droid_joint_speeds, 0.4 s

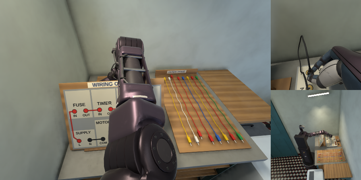R joints -48 109 -31 62 44 65 107, 346 -526 87, 8 68 -73, 98 -19 -7, 1, tips 14 30 104, 14 49 105, 5 37 53, -9 36 47, -18 35 43. Torso joints 664. Base. Head -80 42. Camera 65 -87 572, 13 -73 -67, -98 -17 0

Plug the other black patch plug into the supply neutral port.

[0.18, -0.08, -0.15, 0.14, 0.06, -0.04, -0.22, 1.00, 0.000, 0.000, 0.000, 0.000, 0.000, 0.000, 0.000, 0.000, 0.000, 0.000, 0.000, 0.000, 0.000, 0.000, 0.000, 0.000, 0.000, 0.000, 0.000, 0.00, 0.00]
